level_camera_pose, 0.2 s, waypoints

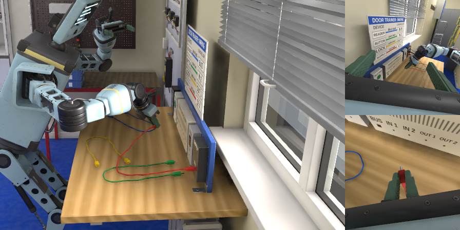R -49 657 1659, 42 83 36, 65 0 -76, 13. L -237 320 2039, 57 7 -82, -82 15 -56, 110. Base. Camera 764, 1 35 94, 100 -4 0
R488664665542583536565500424013 L441580760557507418418515444110 B500500500

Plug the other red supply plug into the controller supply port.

R490665657548583529552499415000
